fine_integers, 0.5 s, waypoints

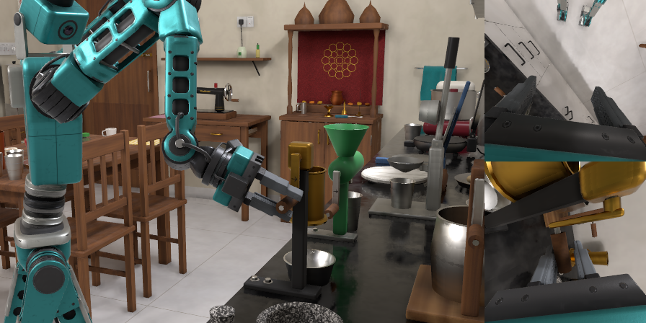R 380 -590 197, 79 -45 -43, 31 -31 90, 31. L 344 -42 407, 0 0 -100, 0 100 0, 94. Camera -43 -1416 456, 37 91 -20, 93 -38 -1
38031,-58954,19657,18704,9465,7318,3079,34388,-4242,40684,0,31413,-7,9400

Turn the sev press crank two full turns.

36919,-58279,20123,18806,9481,7357,6723,34410,-4214,40631,-2,31416,-9,9400
